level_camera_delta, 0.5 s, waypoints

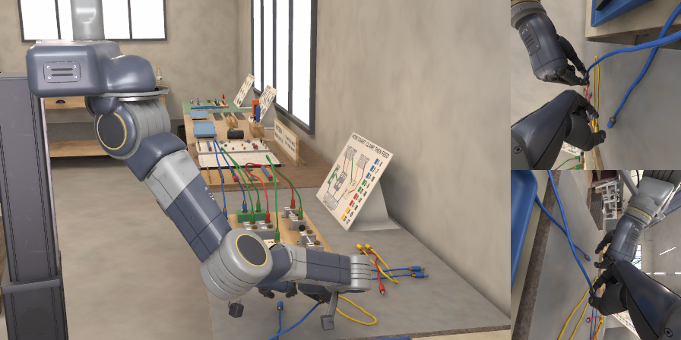R 152 615 1197, 32 70 64, -85 -8 51, 1, tips 13 36 124, 16 60 126, 6 45 63, -10 43 56, -22 42 51. L 55 632 1253, 9 70 70, -100 7 6, 14, tips 15 -26 124, 15 -67 125, 7 -43 74, -10 -40 66, -21 -39 59. Base. Camera 1524, 0 25 97, 100 1 0

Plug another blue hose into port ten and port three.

R500500500500500500499t503518494i503483494m500500500r500500500l500500500 L500537498500500500492t500493500i500505500m500500500r500499500l501499501
